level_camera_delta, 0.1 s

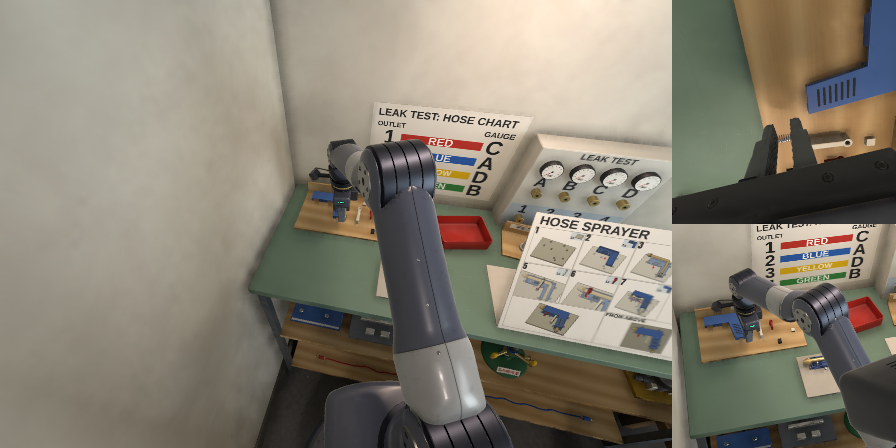R 19 643 619, 0 100 -1, 6 1 100, 17. Base. Camera 1527, 0 74 67, 100 0 0

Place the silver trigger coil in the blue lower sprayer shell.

R501499499500500500483 B500500500
